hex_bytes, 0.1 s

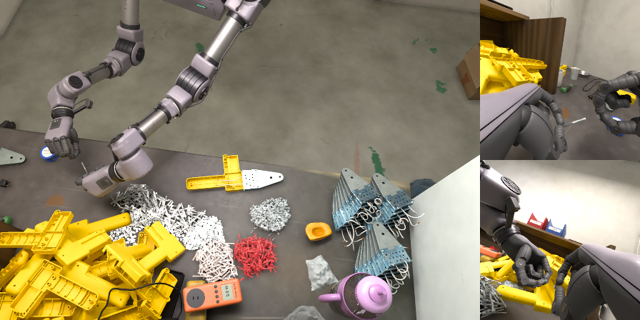R -493 997 461, 28 65 -71, -5 -72 -69, 0, tips 16 36 108, 21 52 110, 5 44 70, -11 41 62, -27 38 56. L -456 1028 418, -57 71 42, 66 9 75, 0, tips 15 -39 108, 21 -51 109, 5 -44 65, -12 -42 57, -28 -40 52. Base. Camera 1132, 3 91 42, 100 -3 0

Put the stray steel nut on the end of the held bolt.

800800800800800800FFA8008008008008008008008008008008008008008008008227EC84080782A822FFF800800800800800800800800800800800800800800800800800800
